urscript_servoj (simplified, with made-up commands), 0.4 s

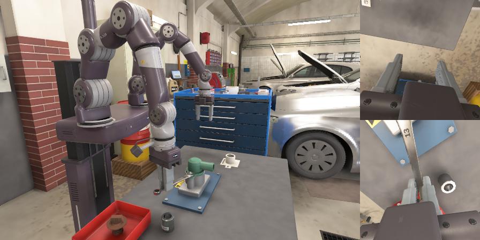R joints 16 16 42 108 -3 12 -72, 353 -280 92, 2 -2 -100, 85 -52 3, 12. L joints 14 9 34 103 0 33 -113, 393 264 182, 0 0 -100, -99 16 0, 60. Torso joints 792. Base. Camera 545 -829 433, -25 94 -23, 97 25 -2
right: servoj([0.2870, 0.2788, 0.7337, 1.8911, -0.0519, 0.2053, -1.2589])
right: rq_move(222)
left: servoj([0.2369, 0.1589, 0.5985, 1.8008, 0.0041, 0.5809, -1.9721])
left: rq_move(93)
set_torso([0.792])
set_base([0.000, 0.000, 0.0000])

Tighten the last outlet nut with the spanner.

right: servoj([0.3298, 0.3240, 0.7096, 1.8390, 0.0118, 0.2744, -1.4425])
right: rq_move(255)
left: servoj([0.2316, 0.1615, 0.5975, 1.7978, 0.0014, 0.5830, -1.9644])
set_base([0.000, 0.000, 0.0003])
